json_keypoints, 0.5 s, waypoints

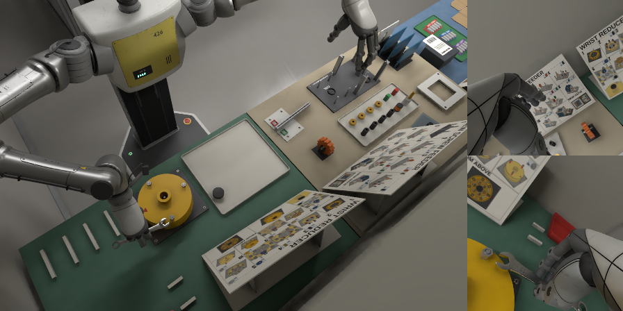R 594 -327 87, 4 -8 -100, 98 -17 6, 9, tips 16 38 134, 25 62 135, 7 63 135, -11 46 60. L 591 381 405, 0 0 -100, -100 0 0, 104, tips 9 10 133, 25 -112 135, 7 -113 135, -11 -113 131. Base. Camera 915 -279 1025, -35 31 -88, 60 80 4
{"right": {"points": [588.9, -316.8, 206.3, 580.2, -324.1, 86.0, 608.3, -329.0, 87.7], "thumb": [16.4, 37.8, 134.1], "index": [25.3, 62.5, 135.4], "middle": [6.9, 62.6, 134.8], "ring": [-10.8, 46.5, 59.9]}, "left": {"points": [591.4, 380.8, 524.9, 529.3, 380.8, 405.0, 653.0, 380.8, 404.8], "thumb": [8.8, 9.9, 133.1], "index": [24.9, -112.5, 134.8], "middle": [6.5, -112.6, 135.3], "ring": [-11.3, -113.2, 131.3]}, "base": [0.0, 0.0, 0.000]}

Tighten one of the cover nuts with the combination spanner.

{"right": {"points": [589.1, -309.8, 207.3, 583.8, -317.4, 87.2, 603.5, -321.0, 88.2], "thumb": [13.5, 54.8, 128.1], "index": [23.2, 53.3, 132.1], "middle": [6.0, 55.4, 131.8], "ring": [-10.8, 45.6, 60.5]}, "left": {"points": [591.2, 381.1, 525.0, 529.0, 381.0, 405.1, 652.7, 381.0, 404.8]}, "base": [0.1, 0.1, 0.000]}
